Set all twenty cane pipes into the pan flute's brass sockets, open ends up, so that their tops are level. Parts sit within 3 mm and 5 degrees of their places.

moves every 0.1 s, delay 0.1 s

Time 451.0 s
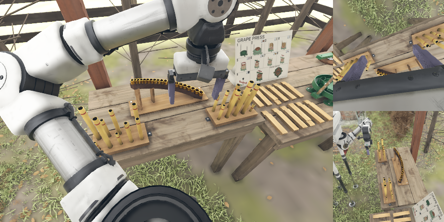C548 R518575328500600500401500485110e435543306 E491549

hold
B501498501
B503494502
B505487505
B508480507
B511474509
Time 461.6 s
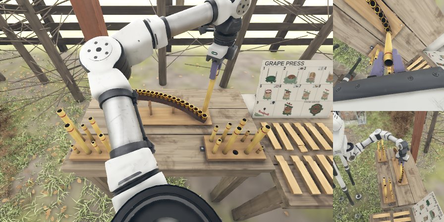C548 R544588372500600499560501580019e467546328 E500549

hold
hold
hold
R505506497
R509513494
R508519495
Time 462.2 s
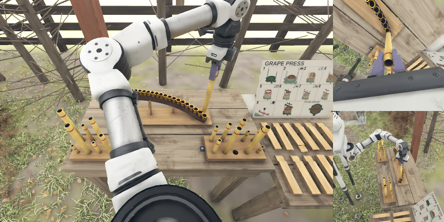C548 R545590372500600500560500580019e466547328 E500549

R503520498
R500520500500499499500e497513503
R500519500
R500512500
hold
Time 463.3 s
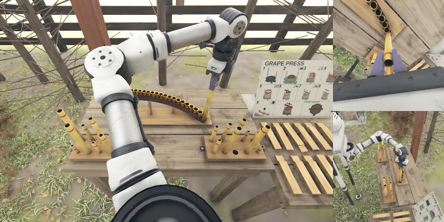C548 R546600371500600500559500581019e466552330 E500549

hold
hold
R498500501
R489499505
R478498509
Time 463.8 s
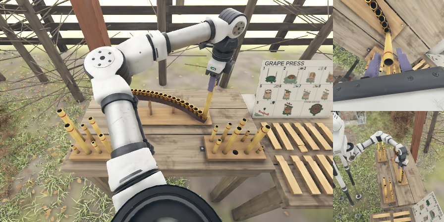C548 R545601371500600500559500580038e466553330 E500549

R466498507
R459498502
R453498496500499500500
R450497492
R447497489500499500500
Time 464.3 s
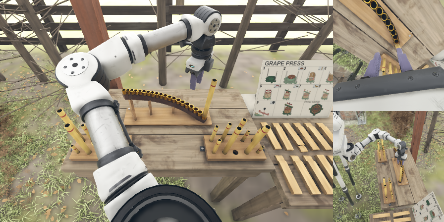C548 R526600372500600500559500581038e453553323 E500549

R445497488500499500500e461505470
R444497486
R444497485500499501500
R444497485
R444496485
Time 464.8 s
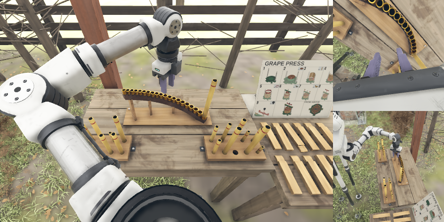C548 R498598365500600501557499582038e433555307 E500549

R443496484499499500500e474491456
R443496484e477489455
R443496484500499501500
R444497484500499500500
R443499484500498500500
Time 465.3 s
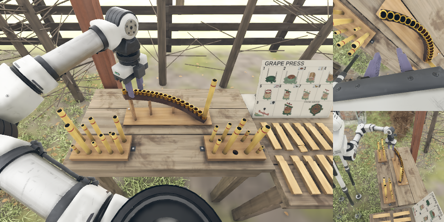C548 R469596357500600500556500583038e420552285 E500549

R443499484
R444500484e492492462
R444500484500499501500e494491463
R444500484e495496468
R446501485
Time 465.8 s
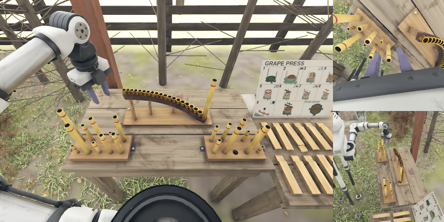C548 R440596349500600500554500584038e414552265 E500549

R447501486500499500500
R450500487
R454500488
R460500490500499501500
R469500492
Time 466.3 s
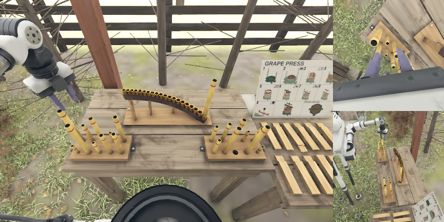C548 R414596342501600500554499584038e412554254 E500549

R478500494
R488500497
hold
hold
hold
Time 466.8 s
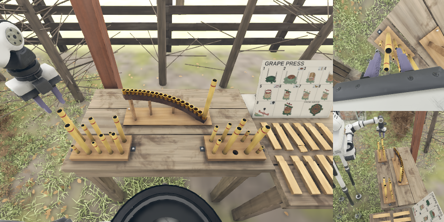C548 R406596340500600500553500585038e412555251 E500549

R500517500
R500533500
R500537500
R500527500
R500514500
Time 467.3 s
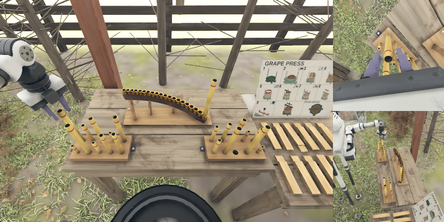C548 R407606340500600500553500585038e411560250 E500549

hold
R500501500
R500500500500500500462
hold
hold
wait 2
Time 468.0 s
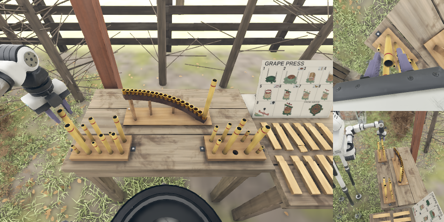C548 R407610340500600500553500585033e410561250 E500549

hold
R500498500
R499488499
R500477501
R506473509
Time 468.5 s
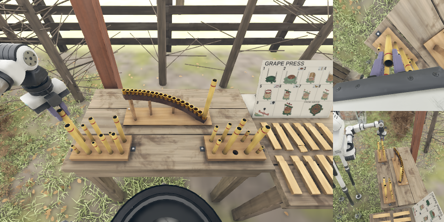C548 R406608340500600500553500585019e410561250 E500549

R515475519
R526480525
R535485525
R546489521e505493525
R553491517e505495524
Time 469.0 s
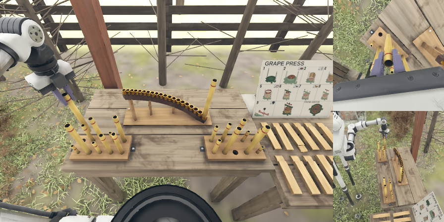C548 R416597349500600500553500585019e412554259 E500549

R556493514
R557494512
R558496511500500499500
R558497511
R559497510
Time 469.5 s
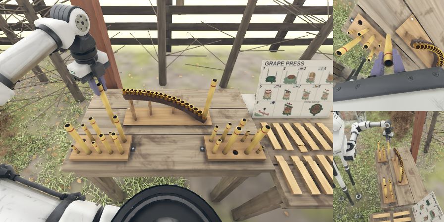C548 R441593356499600500553500585019e416550271 E500549

R559497509
R559496508
R558496508
R558496508e520493534
R558496508e523494535
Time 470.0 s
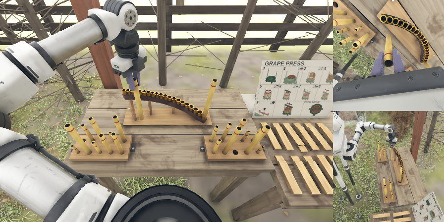C548 R471591360500600500553500585019e423545287 E500549

R559496508
R559495508
R558495509
R557495511500500499500
R558496512
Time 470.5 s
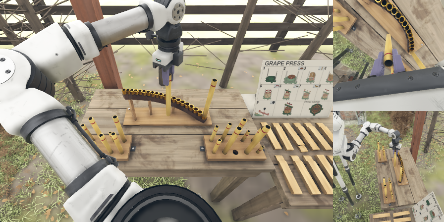C548 R501589365499600500553500585019e438540304 E500549

R557498513e539506537
R553501514e538516537
R547504516e537514531
R536506515
R524506512
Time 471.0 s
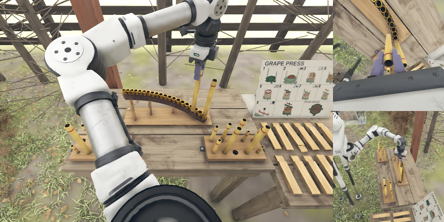C548 R531589372500600500553500585019e457543322 E500549

R511505507
R504502503
hold
hold
hold
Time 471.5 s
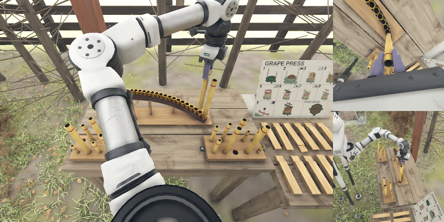C548 R538591376500600500553500585019e463544325 E500549

R503503498
R506508496
R506514497
R503518499
R500520500
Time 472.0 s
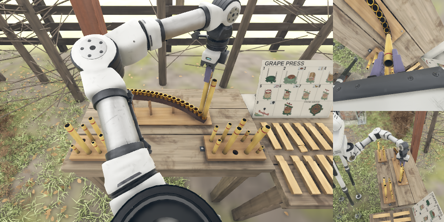C548 R540595375500600500553500585019e464545326 E500549

R500519500
R500513500
hold
hold
hold
R500501501499500500519
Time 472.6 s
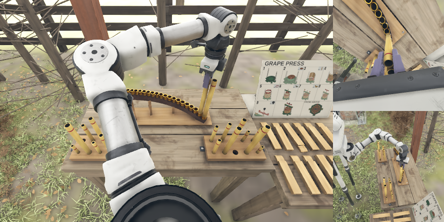C548 R540601374500600500553500585019e463548327 E500549

hold
R500501500
hold
R498499501
R490499504
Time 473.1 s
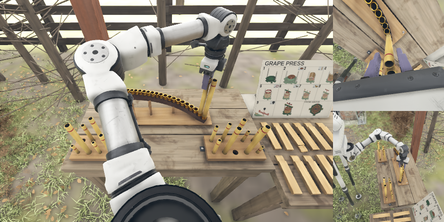C548 R540601374500600500553501585038e463548327 E500549

R479498507
R468498503500499500500
R460498497
R455498489500499500500
R451498485
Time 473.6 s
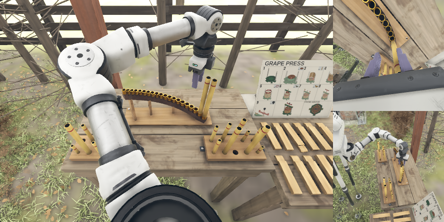C548 R528600375500600500552500585038e455548323 E500549

R449499481500499500500e459502468
R447499479e459505465
R446499477500499500500
R446499476
R446500475500499501500
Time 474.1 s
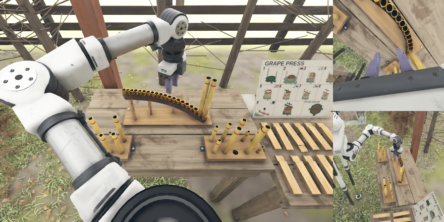C548 R502599366501600500551500586038e434549306 E500549

R446501475499499501500
R447500475
R447500475499499500500
R447500475500499500500
R446500475500499500500e482510453
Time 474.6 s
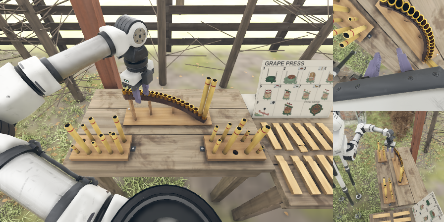C548 R475599353500600500549500587038e419551282 E500549

R446500475500499501500e485511454
R447500475500499501500
R448499474
R448499475499499500500e496499456
R449499476499498500500e501489458
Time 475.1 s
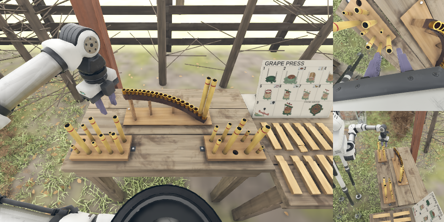C548 R447599340500600501548499588038e412556258 E500549

R452499477
R456499479
R461500482500499501500
R470500486
R479500490
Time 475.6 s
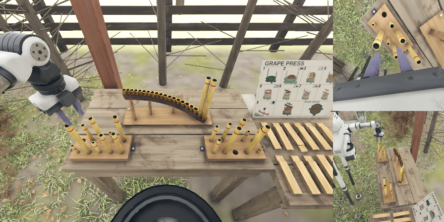C548 R425599330501600500547500589038e412555240 E500549

R489500495
hold
R500500500
hold
R500502500
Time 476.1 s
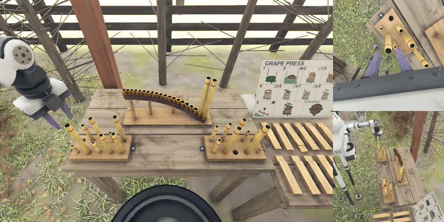C548 R418599326500600500546500589038e412555237 E500549

R500515500
R500528500
R500532500
R500526500
R500515500
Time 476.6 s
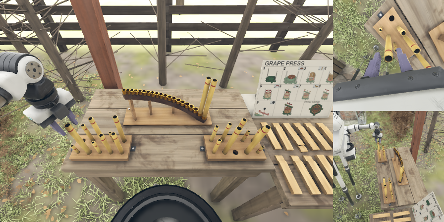C548 R418608326500600500546500589038e412559236 E500549

hold
hold
R500500500500500500462
hold
hold
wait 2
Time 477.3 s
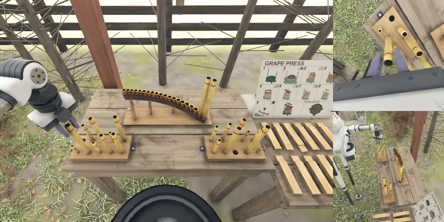C548 R418612326500600500546500589023e411561236 E500549

hold
R500497500
R500485500
R501471501
R503458503
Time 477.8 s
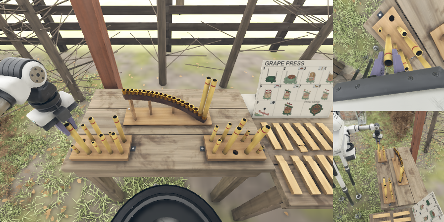C548 R418609326500600500546500589019e411560236 E500549

R505451505
R510447507
R517447507
R525449508
R532452508
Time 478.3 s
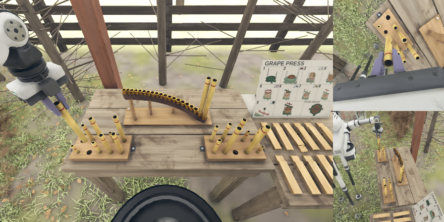C548 R422585329500600500546500589019e414547241 E500549

R537457510e506482523
R541462513e503491530
R544470517e503496538
R547477519e504498541
R550488521e507496540
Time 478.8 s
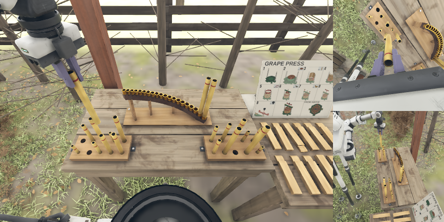C548 R441564335500600500546500589019e417538254 E500549

R552497522
R552506523500500499500
R552511525
R551515525
R551517524
